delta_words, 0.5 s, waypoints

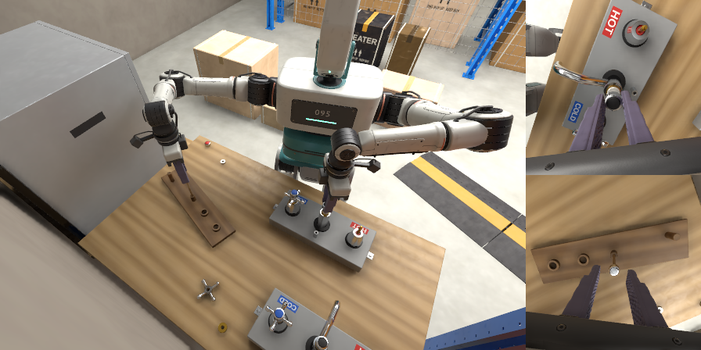R -289 697 574, 1 100 0, -34 0 94, 41. L 182 700 446, 0 100 0, 0 0 -100, 26. Base. Camera 870, -2 78 63, 100 3 0

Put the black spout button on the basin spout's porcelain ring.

R left 1 down 10 away 1 tipaway 0 L down 2 close 10 B500500500
